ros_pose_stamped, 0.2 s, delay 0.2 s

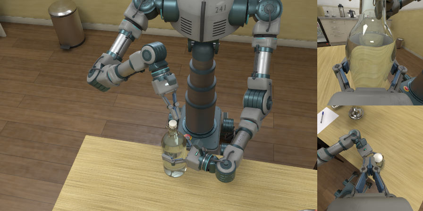R 480 -46 1050, 57 42 -71, 60 -80 0, 0. L 501 -69 891, -35 -94 -6, -94 35 0, 87. Camera 1165 79 1896, -64 -17 -75, -19 98 -6
right_pose: {position: {x: 0.4801, y: -0.0460, z: 1.0504}, orientation: {x: -0.878, y: -0.291, z: -0.362, w: 0.117}}
right_gripper: {position: 0.0000}
left_pose: {position: {x: 0.5011, y: -0.0688, z: 0.8905}, orientation: {x: 0.417, y: -0.598, z: 0.391, w: 0.562}}
left_gripper: {position: 0.0869}

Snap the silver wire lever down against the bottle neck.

right_pose: {position: {x: 0.4873, y: -0.0818, z: 1.0500}, orientation: {x: -0.878, y: -0.291, z: -0.361, w: 0.117}}
left_pose: {position: {x: 0.5019, y: -0.0681, z: 0.8898}, orientation: {x: 0.417, y: -0.597, z: 0.391, w: 0.562}}
left_gripper: {position: 0.0769}
